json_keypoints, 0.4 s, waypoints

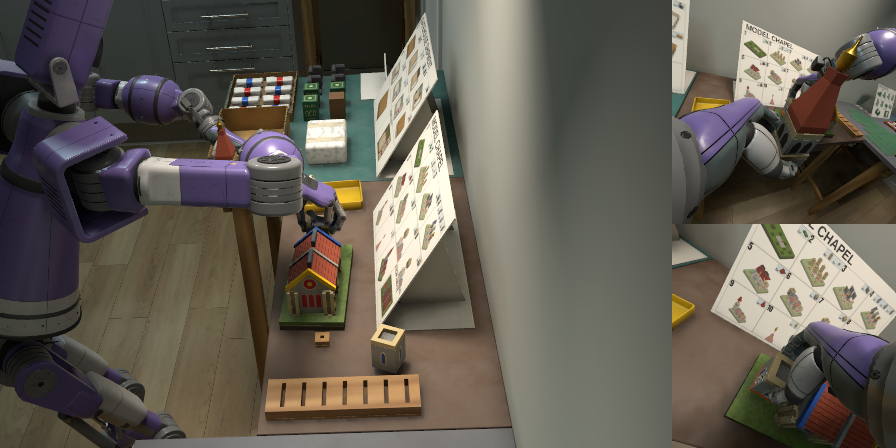R 476 -252 100, 0 0 -100, 71 -70 0, 43, tips 15 13 125, 24 72 125, 6 72 125, -9 33 67. L 411 -15 141, -57 -59 -57, -71 70 0, 38, tips 14 -18 124, 24 -71 125, 6 -72 125, -9 -34 67. Base. Camera -423 -1512 1166, 49 66 -57, 77 -63 -7
{"right": {"points": [475.1, -252.1, 219.5, 452.9, -229.9, 99.4, 498.1, -274.2, 99.6], "thumb": [15.0, 13.5, 124.7], "index": [23.7, 71.7, 125.4], "middle": [6.4, 71.7, 125.2], "ring": [-9.5, 33.0, 67.4]}, "left": {"points": [480.0, 55.2, 209.7, 390.3, 5.0, 141.2, 431.9, -35.7, 141.4], "thumb": [13.6, -18.0, 124.4], "index": [23.9, -70.9, 125.4], "middle": [5.9, -71.7, 124.6], "ring": [-9.4, -33.6, 66.5]}, "base": [0.0, 0.0, 0.000]}

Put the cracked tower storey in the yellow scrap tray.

{"right": {"points": [509.5, -222.7, 261.5, 492.4, -205.8, 141.5, 526.9, -239.6, 141.5], "thumb": [15.7, 28.1, 122.9], "index": [22.9, 64.1, 123.8], "middle": [6.1, 63.8, 123.1], "ring": [-9.5, 33.5, 66.6]}, "left": {"points": [479.9, 55.4, 209.6, 395.3, 0.2, 141.3, 426.6, -30.5, 141.3], "thumb": [17.2, -46.1, 117.4], "index": [21.7, -56.9, 122.0], "middle": [6.1, -59.8, 120.8], "ring": [-9.4, -33.6, 66.6]}, "base": [-0.2, 0.0, 0.000]}
